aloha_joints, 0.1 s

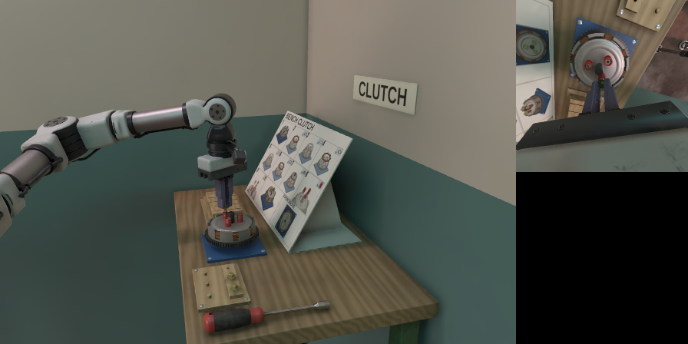R joints -57 102 81 94 77 98 42, 760 77 109, 0 0 -100, -99 -16 0, 9. Torso joints 571. Base. Camera 345 -682 464, 53 79 -31, 82 -57 -2
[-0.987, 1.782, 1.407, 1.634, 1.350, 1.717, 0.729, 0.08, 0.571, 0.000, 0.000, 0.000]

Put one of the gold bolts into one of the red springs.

[-0.989, 1.775, 1.413, 1.639, 1.357, 1.710, 0.728, 0.00, 0.571, 0.000, 0.000, 0.000]
